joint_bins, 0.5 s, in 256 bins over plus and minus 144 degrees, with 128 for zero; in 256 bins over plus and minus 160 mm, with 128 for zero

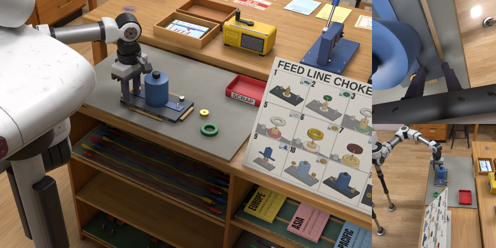R joints -74 96 89 108 84 90 55, 692 159 53, 0 1 -100, -100 0 0, 35. Torso joints 476. Base. Camera -223 -704 929, 64 46 -62, 59 -80 2

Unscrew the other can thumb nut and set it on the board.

131 128 128 123 128 128 130 84 128 128 128 128
